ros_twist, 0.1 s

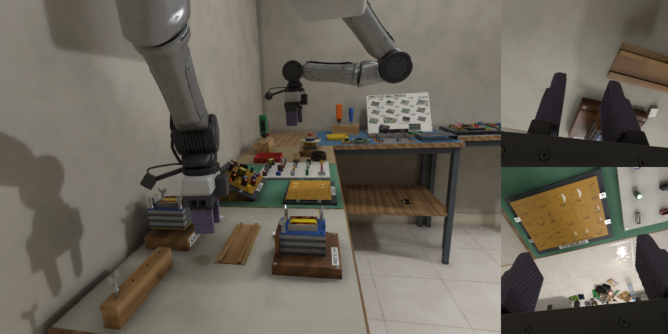R 143 -260 253, 0 0 -100, 1 -100 0, 94. L 209 362 131, 0 0 -100, 21 -98 0, 36. Base. Camera -59 857 379, 32 -92 -25, -95 -31 -7

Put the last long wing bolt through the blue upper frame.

right_twist: {linear: {x: 0.000, y: 0.000, z: 0.000}, angular: {x: 0.00, y: 0.00, z: 0.00}}
right_gripper: {position: 0.094}
left_twist: {linear: {x: 0.116, y: 0.139, z: -0.003}, angular: {x: 0.03, y: -0.02, z: 1.46}}
left_gripper: {position: 0.036}
cmd_vel: {linear: {x: 0.000, y: 0.000}, angular: {z: 0.00}}
